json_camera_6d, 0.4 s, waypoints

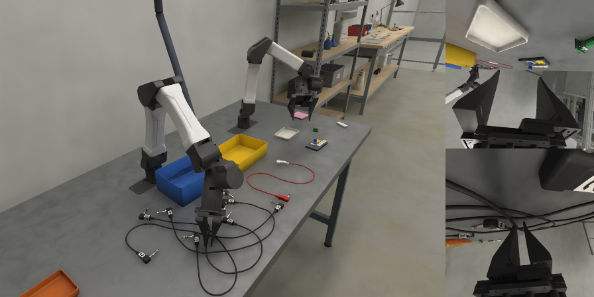R -39 262 793, -11 96 -24, 99 9 -8, 14. L 380 -145 1377, -4 92 -39, 100 3 -2, 75. Camera 1474, -1 -88 -48
{"right": {"position": [-0.039, 0.262, 0.793], "rotation": [0.057, 0.248, 0.967, 0.993, 0.090, -0.082], "gripper": 0.014}, "left": {"position": [0.380, -0.145, 1.377], "rotation": [0.002, 0.386, 0.922, 0.999, 0.035, -0.017], "gripper": 0.075}}

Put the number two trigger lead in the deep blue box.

{"right": {"position": [-0.036, 0.263, 0.791], "rotation": [0.065, 0.255, 0.965, 0.993, 0.077, -0.087], "gripper": 0.006}, "left": {"position": [0.380, -0.145, 1.377], "rotation": [0.000, 0.387, 0.922, 0.999, 0.035, -0.015], "gripper": 0.075}}
